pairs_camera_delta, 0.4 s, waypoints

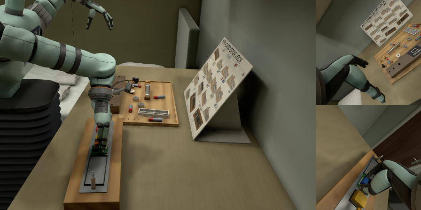R -147 101 808, -7 91 41, 9 42 -90, 12, tips 14 22 105, 13 56 105, 5 37 55. L -259 -343 1304, -5 91 42, -99 0 -12, 81, tips 13 10 103, 18 -89 104, 3 -90 105. Base. Camera 1327, 5 -91 -41

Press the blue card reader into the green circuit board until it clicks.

R: position x=+1 y=-6 z=-3 grip=+2 thumb thumb_x=-1 thumb_y=-2 thumb_z=+0 index index_x=+0 index_y=+1 index_z=+0 middle middle_x=+0 middle_y=+0 middle_z=+6 | L: position x=+0 y=+0 z=+0 | base forward=+0 left=+0 turn_left=+0.0
